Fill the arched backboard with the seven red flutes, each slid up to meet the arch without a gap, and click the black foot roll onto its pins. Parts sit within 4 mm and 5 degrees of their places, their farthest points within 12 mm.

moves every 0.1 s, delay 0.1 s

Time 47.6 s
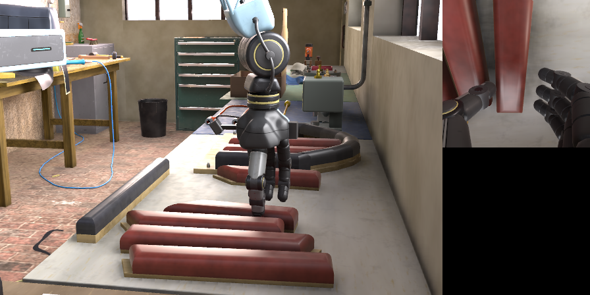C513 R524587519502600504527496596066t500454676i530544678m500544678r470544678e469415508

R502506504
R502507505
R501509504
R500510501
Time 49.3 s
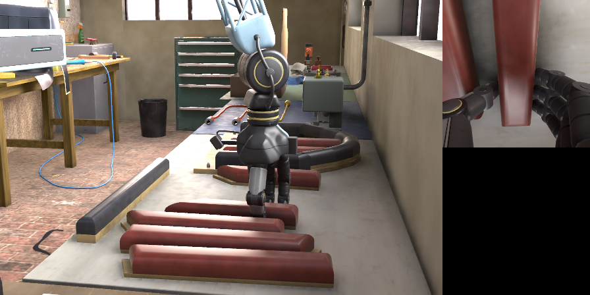C513 R524594521502600504527496596049t500463675i530534677m500536678r470537678e473420509

R500494500t500530490i500483496m500483496r500480496
R500484500i500483496m500482496r500479496
R500471501i500483496m500482496e488477505
R499461503500501500500m500484496e482470506
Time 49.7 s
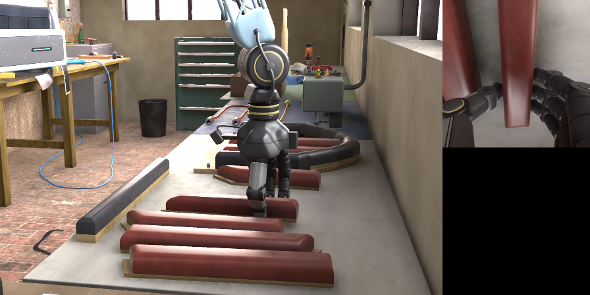C513 R525590521503600504527496596039t500469674i530530677m500532677r470533677e472418509

R496460510500505500500e482469511
R492468519500511501500e485473518
R490477527500516501500
R490484532500518501500t500526491i500487497
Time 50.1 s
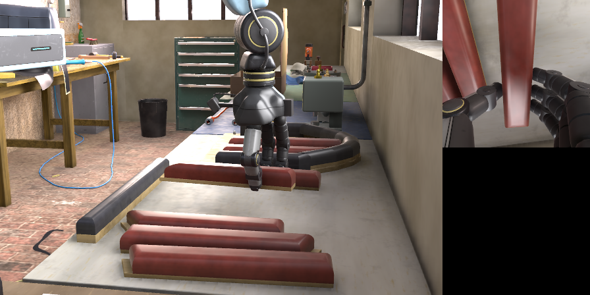C513 R522575526503600504537496593039t500468674i530529677m500531677r470532677e465406514

R489487531500519501500
R490490529501520500500
R490494526501520500500
R491496525500520501500
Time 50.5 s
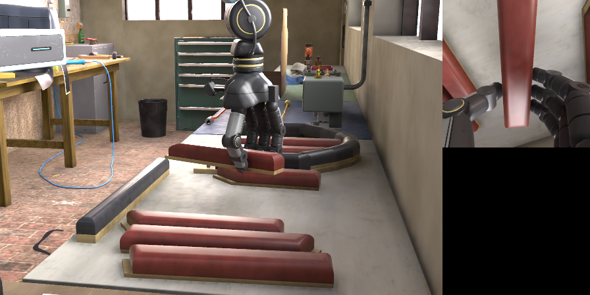C513 R518571538504600503561495579039t500468674i530530677m500531677r470532677e462400527

R491497525500520501500
R492497525501520500500
R491498523501519500500
R491499522500519501500
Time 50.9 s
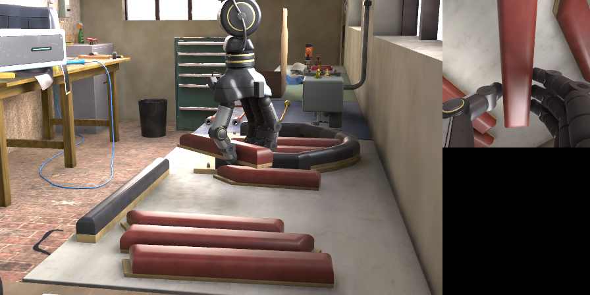C513 R515570549504600503581495558039t500468674i530530677m500531677r470532677e460397539

R492499523500520500500
R493499524500520500500
R492500523501520500500
R491500522501520500500
